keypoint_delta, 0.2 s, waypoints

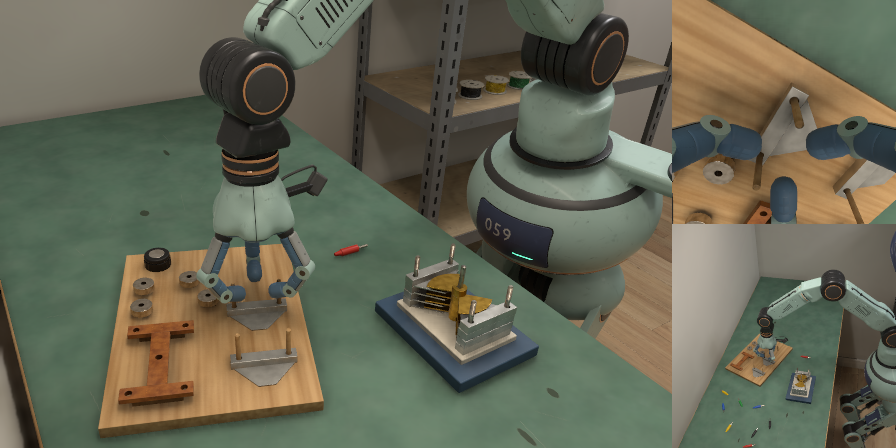R -78 449 586, 1 100 -5, 18 -5 -98, 32, tips 0 -24 133, 21 12 133, -21 12 132. Base. Camera 497, 2 52 86, 100 -3 0

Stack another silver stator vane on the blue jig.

R500524500498500505500499496t500499500i501501500m499501500 B500500500
